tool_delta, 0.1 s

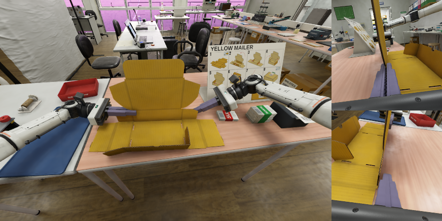R 142 404 412, -83 56 -4, -5 0 100, 0. L -142 376 379, 100 9 4, 4 -3 -100, 2. Base. Head 0 44. Camera 1241, 0 70 72, 100 0 0

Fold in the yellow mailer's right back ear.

R514462521499499500500 L498500500500500500498 B500500500
